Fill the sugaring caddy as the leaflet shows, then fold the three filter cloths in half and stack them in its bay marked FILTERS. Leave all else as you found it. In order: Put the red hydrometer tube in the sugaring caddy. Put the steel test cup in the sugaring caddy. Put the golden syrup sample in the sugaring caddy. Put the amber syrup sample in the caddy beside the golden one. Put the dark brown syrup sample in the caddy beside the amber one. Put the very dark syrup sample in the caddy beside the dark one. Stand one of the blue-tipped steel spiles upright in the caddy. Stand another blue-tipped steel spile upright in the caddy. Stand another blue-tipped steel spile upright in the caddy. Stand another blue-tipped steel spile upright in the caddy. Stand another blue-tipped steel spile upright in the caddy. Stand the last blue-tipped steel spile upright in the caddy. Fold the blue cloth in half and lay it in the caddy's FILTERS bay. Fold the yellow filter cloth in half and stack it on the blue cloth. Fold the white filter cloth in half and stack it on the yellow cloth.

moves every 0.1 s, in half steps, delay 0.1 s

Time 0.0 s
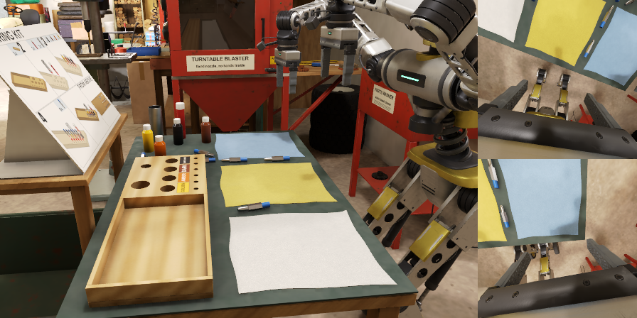C522 R541567574500600500475500597110e589504627 L565546502500600500474500597110e597504438

hold
B505500500
B519500500
B534500501
B544500501
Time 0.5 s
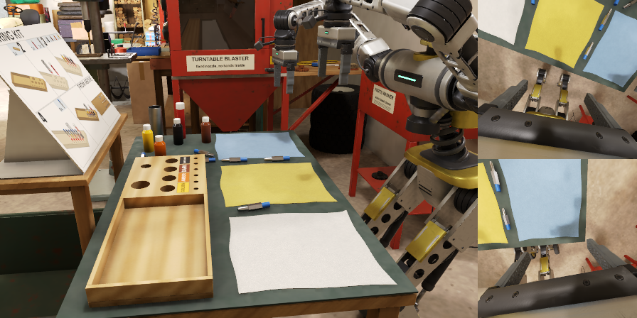C522 R537566573500600500475500597110e586504626 L561545501499600500475500597110e594504437

B543500501
B533500500
B516500501
B505500508
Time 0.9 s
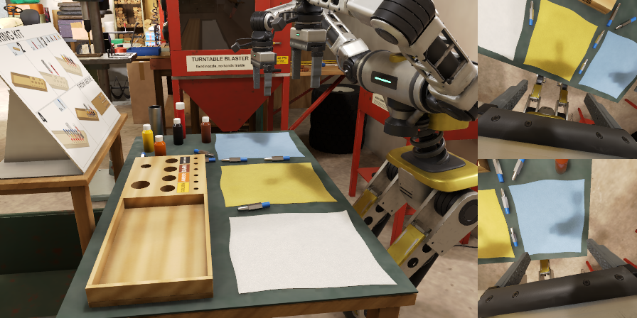C522 R520567568500600500475500597110e569504622 L544546496500600500474500597110e577504433

B506500523
B513501541
R495502497 B520501555
R498500496 B523501563
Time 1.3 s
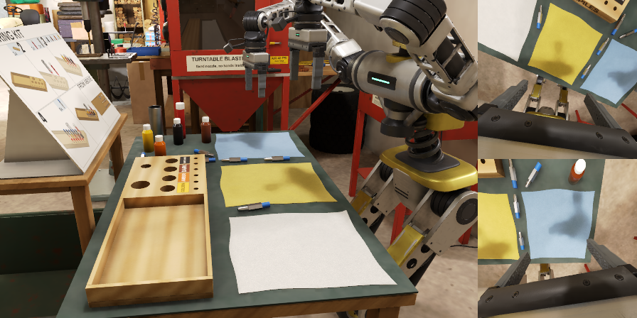C522 R513567558500600500466500594110e559504617 L543546488500600500466500594110e579504429

L501500498 B524501566
L501500498 B523501564
B520501555
B515501542
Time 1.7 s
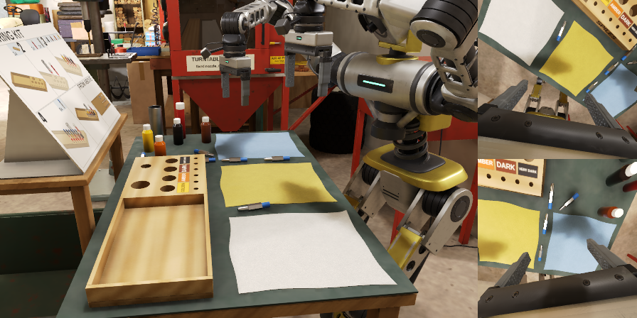C522 R498567532500600500449500586110e533504598 L542546469500600500449500586110e588504418

B509501525
R501500503
L500500504
hold
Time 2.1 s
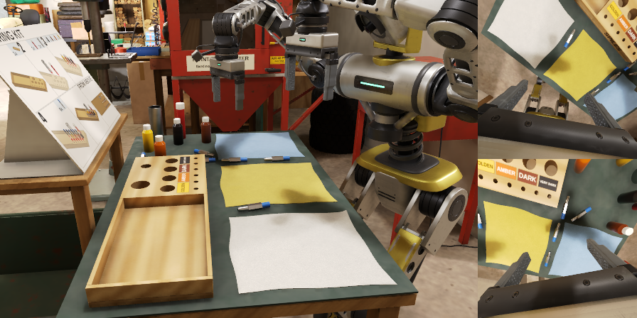C522 R495567522500600500444500583110e522504588 L542546462500600500443500582110e593504413

hold
R500500500 L499500497
hold
hold
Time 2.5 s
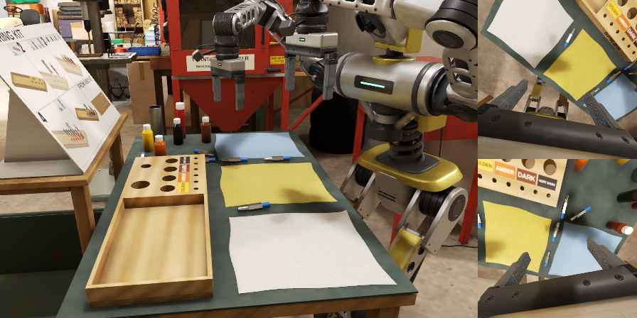C522 R495567523500600500444500583110e522504589 L542546463500600500444500583110e593504413

hold
R497500505499502502500
R494502510501504503495
R486502519500508504500
R478504528497514508493
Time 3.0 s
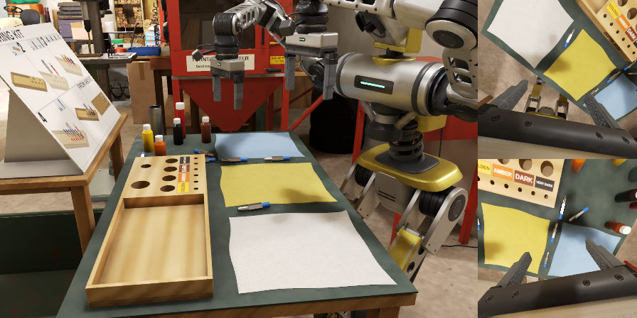C522 R494567524499600500445499584105e523505590 L542546463500600500444500583110e593504413

R470506540498518511500
R464506551499522513492
R459506559499526516500
R456508562498528518492
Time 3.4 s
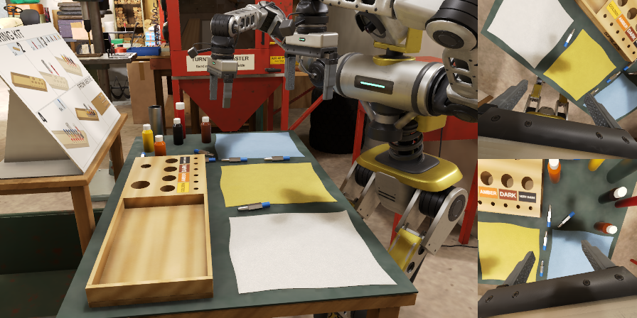C522 R487568534490599499459497591090e525509597 L542546463500600500444500583110e593504413

R453508565497528520500
R452508566497528520493
R453508567498528518500
R453506567498528518492
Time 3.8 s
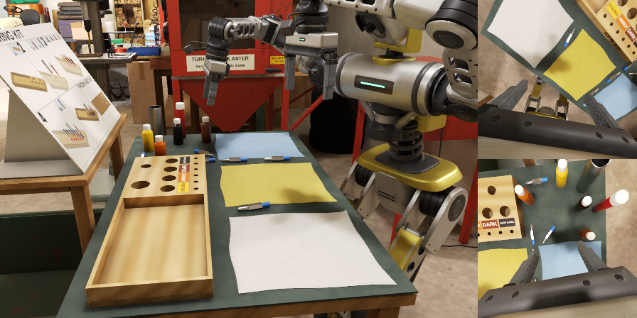C522 R478570546478598500476495597075e528520607 L542546463500600500444500583110e593504413

R453506567498528518500e522530525
R453506567498530518492e531500519
R452506569500530519500
R453506567498528518493
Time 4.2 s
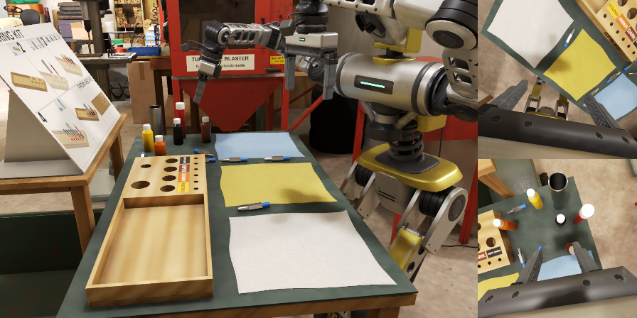C522 R468571560466594503498496600059e533527613 L542546463500600500444500583110e593504413

R456506562498526518500
R462504557498524518496
R470504545499520513500
R475502536499516509500
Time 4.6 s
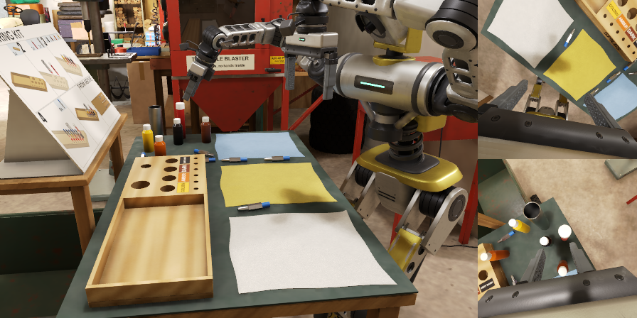C522 R458573575455589510520499598048e538524615 L542546463500600500444500583110e593504413

R484502525499510506500
R490500515500506504500
R496500507
hold
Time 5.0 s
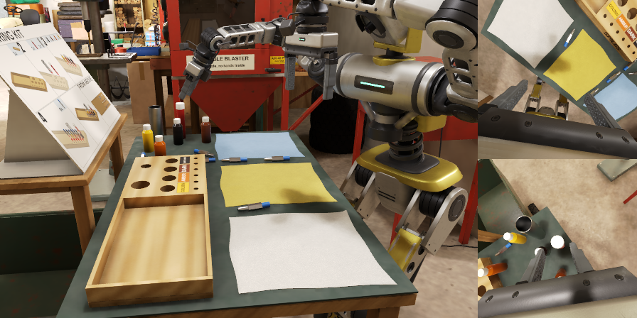C522 R455573579452587513526500596048e539523615 L542546463500600500444500583110e593504413

hold
hold
R497506501
R494512501
R489522503
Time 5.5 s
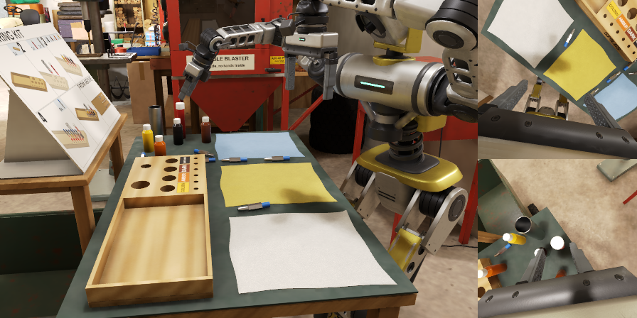C522 R454574580452587513526500597048e539523615 L542546463500600500444500583110e593504413

R485530505
R479540508
R476544509
R477542507
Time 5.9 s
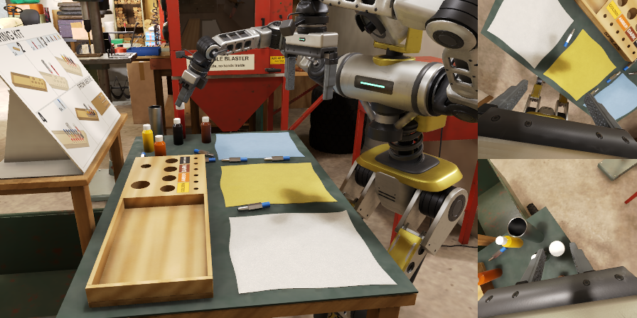C522 R450581581452587513526500596048e536526614 L542546463500600500444500583110e593504413

R482536506
R488526504
R492516502
hold
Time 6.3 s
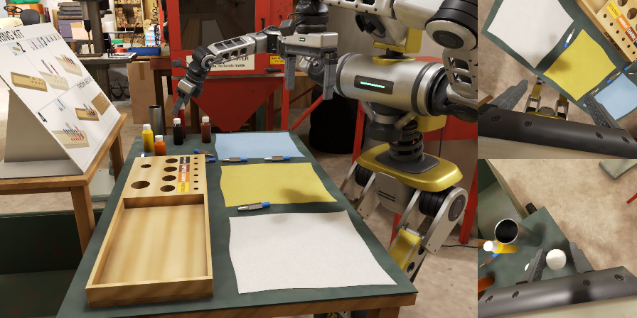C522 R447588582452587513526500596048e533530614 L542546463500600500444500583110e593504413

hold
hold
hold
R500500500500500500460
R500500500500500500460
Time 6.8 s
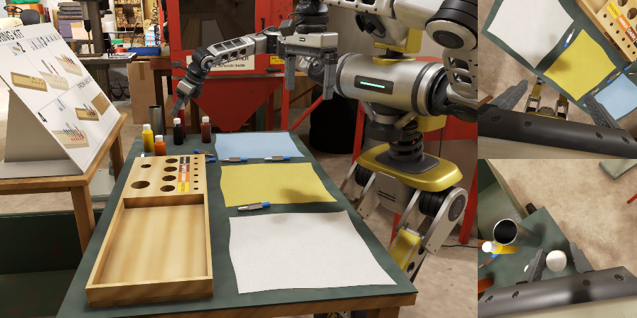C522 R446588582452587513526500597048e533530614 L542546463500600500444500583110e593504413

R499500502500500500460
R500500500500500500490
R500500500500500500490
R500500500500500500490
hold
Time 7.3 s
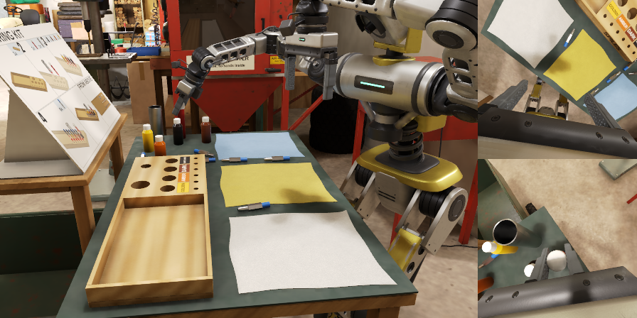C522 R446588582452587513526500597029e533530614 L542546463500600500444500583110e593504413

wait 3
R500496500
R500490500
R500478500
R500468500
R500458500
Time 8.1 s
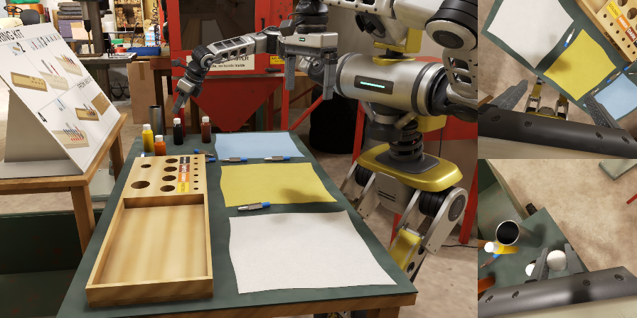C522 R446587582452587513526500597029e533530614 L542546463500600500444500583110e593504413

R500450500
R500442500
R501436498
R499438494e492508497
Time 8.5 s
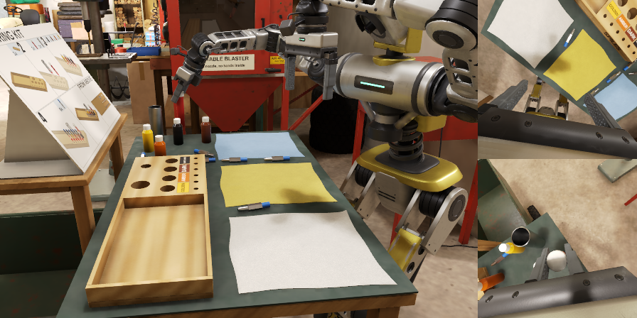C522 R446575582452587513526500597029e534529614 L542546463500600500444500583110e593504413

R497444486501498503500e484516495
R495454474501496503500e478516491
R494462461500494500500
R493474446500492500500
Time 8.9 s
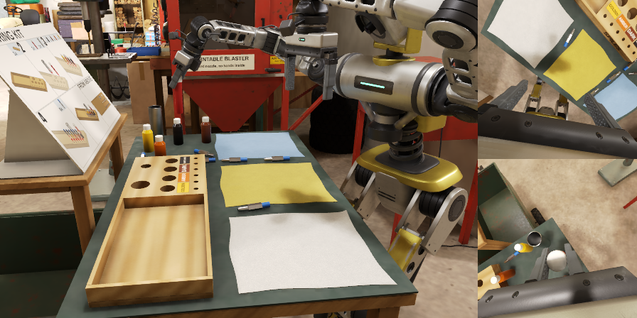C522 R446564580451586513525500597029e531531613 L542546463500600500444500583110e593504413

R492484434500488500500
R489488420499486502500
R487496412499486502500
R487500407498484499500
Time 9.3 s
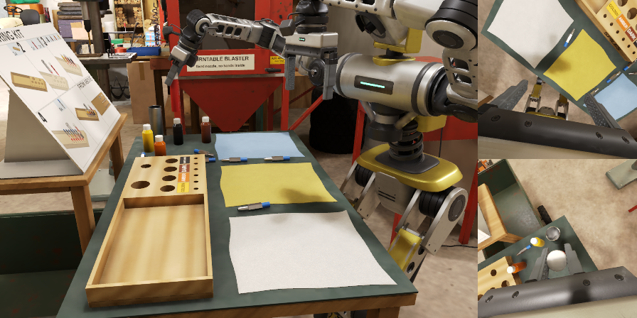C522 R444559565450586509517500598029e526523606 L542546463500600500444500583110e593504413

R488500405498484499500
R487498407499484502500
R487498407499484502500
R488498410497484501500
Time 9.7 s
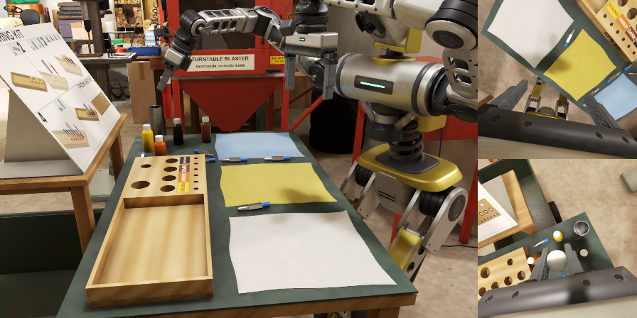C522 R442559545450586504506499600029e520512594 L542546463500600500444500583110e593504413

R488498410499484502500
R488498410499484502500
R489498408500484500500
R488498410500484500500
